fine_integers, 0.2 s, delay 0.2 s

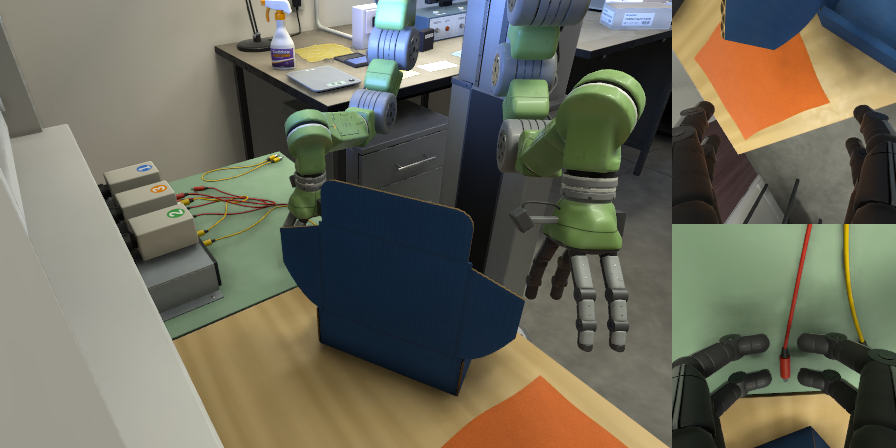R 448 22 17, 0 1 -100, -100 4 0, 23, tips 19 -19 130, 18 19 131, -18 20 131, -18 -20 130. L 350 519 175, 22 26 -94, -48 -81 -34, 126, tips 18 74 147, 18 -74 147, -18 -74 147, -18 74 147. Base. Camera 838 744 619, -44 -71 -55, -84 54 -2
44786,2190,1746,-21711,22608,12,2251,1863,-1935,13045,1842,1916,13050,-1842,1999,13086,-1842,-1981,13021,35050,51901,17463,-27128,7588,-2027,12610,1842,7400,14657,1842,-7408,14654,-1842,-7408,14654,-1842,7408,14653,0,0,0

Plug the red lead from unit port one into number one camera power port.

44785,2311,82,-21733,22615,11,1408,1863,-1806,13021,1842,1621,13033,-1842,1701,13045,-1842,-1806,13003,35041,51939,17446,-27125,7585,-2035,12610,1842,7402,14656,1842,-7410,14652,-1842,-7410,14652,-1842,7410,14652,1,0,-1
